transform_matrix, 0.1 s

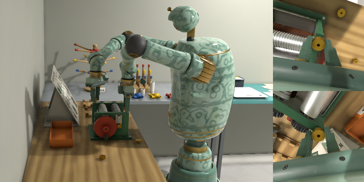R 540 -134 164, 0 0 -100, 60 80 0, 27. L 379 23 163, 1 0 -100, -14 99 0, 27. Base. Camera 503 1817 708, -9 -97 -25, -100 8 5
right matrix: -0.800 0.600 0.004 0.540 0.600 0.800 0.001 -0.134 -0.003 0.003 -1.000 0.164; gripper: 0.027
left matrix: -0.990 -0.140 0.006 0.379 -0.140 0.990 -0.002 0.023 -0.005 -0.003 -1.000 0.163; gripper: 0.027
base: 0.000 0.000 0.000

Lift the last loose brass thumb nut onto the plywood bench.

right matrix: -0.799 0.602 0.006 0.540 0.602 0.799 0.000 -0.134 -0.005 0.004 -1.000 0.171; gripper: 0.014
left matrix: -0.990 -0.140 0.006 0.380 -0.140 0.990 -0.002 0.023 -0.005 -0.003 -1.000 0.167; gripper: 0.014
